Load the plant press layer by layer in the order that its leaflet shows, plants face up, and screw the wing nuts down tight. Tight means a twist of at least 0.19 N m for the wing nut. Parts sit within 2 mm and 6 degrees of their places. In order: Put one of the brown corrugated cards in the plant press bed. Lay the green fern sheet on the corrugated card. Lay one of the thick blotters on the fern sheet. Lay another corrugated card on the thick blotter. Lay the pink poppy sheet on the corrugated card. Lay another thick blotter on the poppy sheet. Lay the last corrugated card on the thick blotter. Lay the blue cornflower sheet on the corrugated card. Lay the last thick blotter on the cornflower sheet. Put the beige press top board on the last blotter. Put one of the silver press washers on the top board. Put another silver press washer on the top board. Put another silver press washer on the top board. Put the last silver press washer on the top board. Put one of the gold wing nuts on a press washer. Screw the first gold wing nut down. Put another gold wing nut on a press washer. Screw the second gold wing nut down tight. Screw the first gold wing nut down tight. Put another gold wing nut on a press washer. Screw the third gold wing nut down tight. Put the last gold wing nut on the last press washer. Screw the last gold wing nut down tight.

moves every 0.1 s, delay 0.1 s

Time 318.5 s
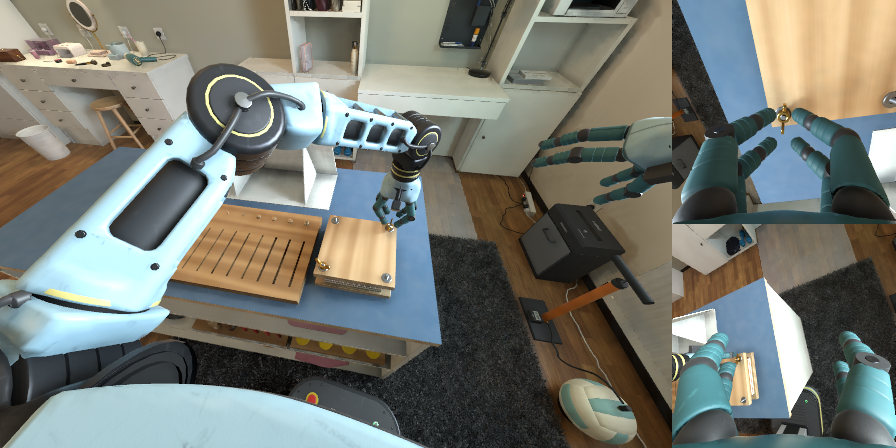C551 R602561328488582557588535467112t519434631i519566631m481566631r481434631e624547228 L534610345500600500406500534016t519516631i519484631m481484631r481516631e470534309 E517550

L498518499501506500500
L498517499501505499500
L498514499501504499500t500495500i500504500m500504500r500495500
hold
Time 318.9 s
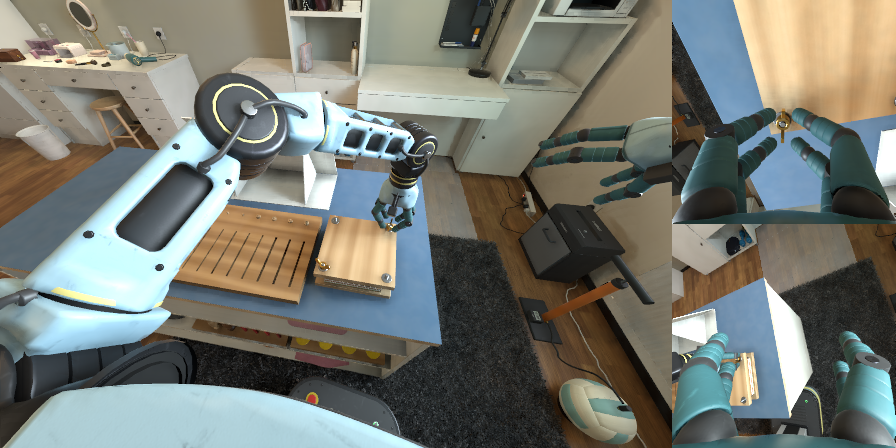C551 R602561328488582557588535467112t519434631i519566631m481566631r481434631e624547228 L534614345500600500408500539016t519516631i519484631m481484631r481516631e470536310 E517550

L499504499t500495500i500504500m500504500r500495500
Lt500495500i500504500m500504500r500495500
Lt500495500i500504500m500504500r500495500
Lt500495500i500504500m500504500r500495500
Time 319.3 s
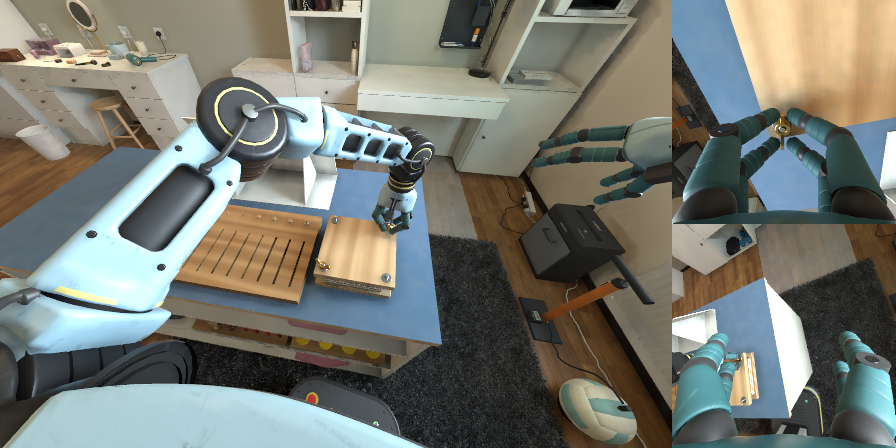C551 R602561328488582557588535467112t519434631i519566631m481566631r481434631e624547228 L534616345500600500408500540004t519509631i519489631m481489631r481509631e470537310 E517550

L498501499500502500500t500499500i500502500m500499500r500495500
L498501499500513500500t500489494i500517492m500517492r500483491
L499501499500527500500t500478486i500533478m500533478r500468477
L499501499500545500500t500471479i500542464m500542465r500460463
